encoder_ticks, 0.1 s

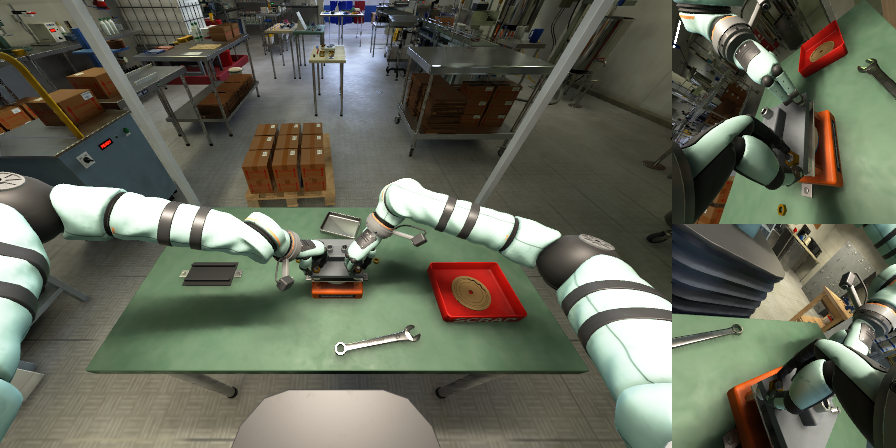R joints 65 43 -61 94 129 -85 -38, 417 -55 120, 0 0 -100, -47 88 0, 11, tips 13 23 104, 13 57 105, 5 36 62. L joints 86 55 -95 120 62 -46 64, 418 51 120, 0 0 -100, -62 79 0, 12, tips 13 -22 104, 13 -56 105, 6 -36 62. Torso joints 289. Base. Head 0 42. Camera 118 0 598, 69 0 -73, 0 -100 0
2785,2533,1353,3120,3516,1084,1615,11,13,23,104,13,57,105,5,36,62,3030,2670,964,3415,2751,1530,2776,12,13,-22,104,13,-56,105,6,-36,62,289,0,0,2048,2048,2526

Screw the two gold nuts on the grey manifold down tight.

2785,2533,1351,3120,3512,1085,1617,7,13,27,105,13,52,105,5,37,62,3030,2668,963,3413,2753,1530,2773,8,12,-27,104,13,-52,105,6,-36,62,289,0,0,2048,2048,2526
